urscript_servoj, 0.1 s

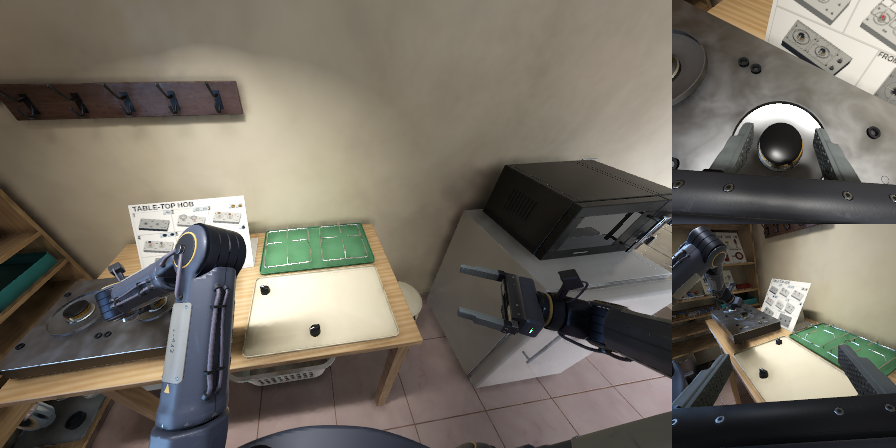R joints 59 7 13 113 58 93 44, 364 -277 315, 41 90 -12, 91 -41 3, 110. L joints -9 56 -85 102 111 41 92, 470 588 123, 55 43 -71, 61 -79 0, 62. Torso joints 500. Base. Camera 59 1 727, 79 1 -61, 2 -100 0
servoj([1.0318, 0.1207, 0.2192, 1.9734, 1.0065, 1.6146, 0.7733]) # right
rq_move(0) # right
servoj([-0.1568, 0.9722, -1.4778, 1.7846, 1.9459, 0.7194, 1.6017]) # left
rq_move(112) # left
set_torso([0.500])
set_base([0.000, 0.000, 0.0000])

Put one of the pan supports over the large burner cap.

servoj([1.0318, 0.1221, 0.2192, 1.9734, 1.0061, 1.6135, 0.7725]) # right
servoj([-0.2587, 0.9607, -1.5024, 1.7920, 1.8886, 0.6889, 1.6653]) # left
rq_move(119) # left
